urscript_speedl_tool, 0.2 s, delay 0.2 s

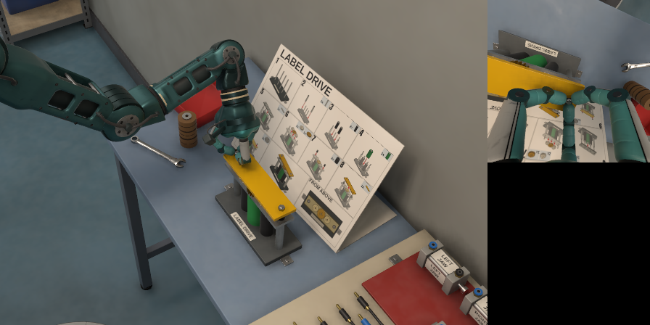R -9 1113 1046, 0 100 0, -34 0 94, 10, tips 0 -13 136, 12 7 136, -11 7 136. Base. Camera 1263, 0 74 68, 100 -1 0

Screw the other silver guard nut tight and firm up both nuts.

speedl(in_tool([0.000, -0.001, -0.018, 0.00, 0.00, 0.00]), a=5)
rq_move(224)
set_thumb([0.000, -0.005, 0.000])
set_index([0.000, 0.000, 0.000])
set_middle([-0.005, 0.004, 0.000])
set_base([0.000, 0.000, 0.00])
